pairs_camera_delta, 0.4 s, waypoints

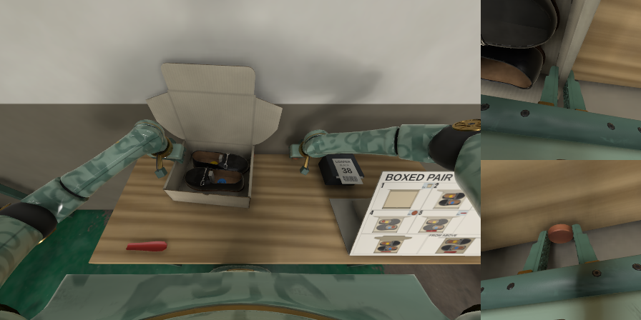R 255 -20 734, 0 16 99, -100 0 0, 34. L -245 1 635, 4 31 95, -99 -8 6, 9. Base. Head 0 53. Camera 1375, 0 -60 -80

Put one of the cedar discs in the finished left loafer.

R: position x=-12 y=-12 z=-72 rotation rx=-0.3 ry=+0.1 rz=+0.3 grip=-10 | L: position x=+0 y=+0 z=+0 grip=-3 | base forward=+0 left=+0 turn_left=+0.0
